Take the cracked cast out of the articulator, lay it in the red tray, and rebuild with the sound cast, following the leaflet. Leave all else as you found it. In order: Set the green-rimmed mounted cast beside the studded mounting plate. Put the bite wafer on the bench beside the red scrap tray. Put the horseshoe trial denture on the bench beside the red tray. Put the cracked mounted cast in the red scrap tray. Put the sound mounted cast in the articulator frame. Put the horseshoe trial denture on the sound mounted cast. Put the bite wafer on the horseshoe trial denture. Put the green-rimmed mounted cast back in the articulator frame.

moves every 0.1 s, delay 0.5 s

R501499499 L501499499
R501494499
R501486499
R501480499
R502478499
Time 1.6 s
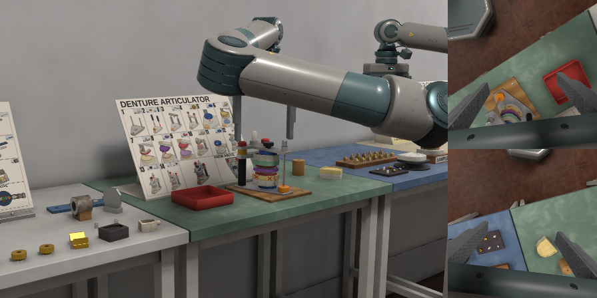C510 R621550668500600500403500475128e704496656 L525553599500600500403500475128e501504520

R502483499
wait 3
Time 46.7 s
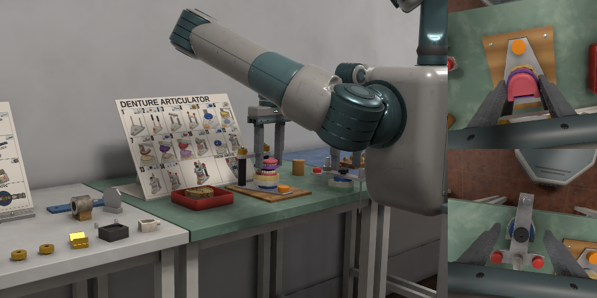C510 R589582647500600500420500439082e659521693 L532580643500600500421500439062e483488577

L500500499
hold
L500502498
L500503498
L500505498
L500505499
L500504499
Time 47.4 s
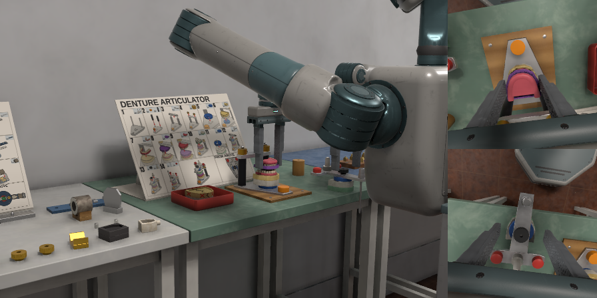C510 R589582647500600500420500439082e659521693 L532580642500600500421500439062e483488577

hold
L500501499
hold
hold
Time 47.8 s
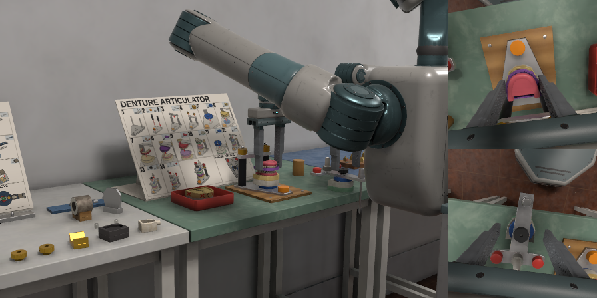C510 R589582647500600500420500439082e659521693 L532581642500600500421500439062e483489577

R500509499
R500519499
R500532499
R500538499
R500535499e500521500
R500527499
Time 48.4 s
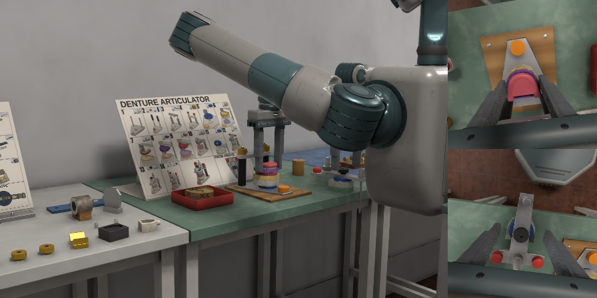C510 R589582647500600500420500439082e659521693 L532582642500600500421500439062e483489578

R500515499
hold
hold
R500499499500500500460 L500500499500500500520
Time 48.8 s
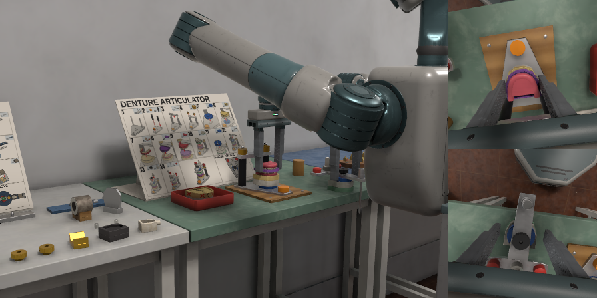C510 R589591647500600500420500439082e659527694 L532582642500600500421500439062e483489578

R500499499500500500460
R500499499500500500460
R500499499500500500490
R500498499500500500490 L500497498
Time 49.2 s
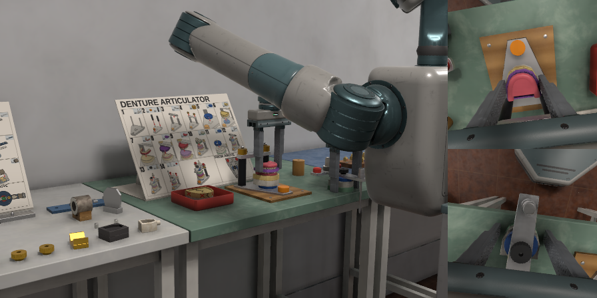C510 R589598647500600500420500439082e660531694 L532582642500600500421500439062e483489578

R500492499500500500490 L500490498
R500484499 L500479498e502489496
R500472499 L499464498e503481492
R499462498 L496452495e501477486
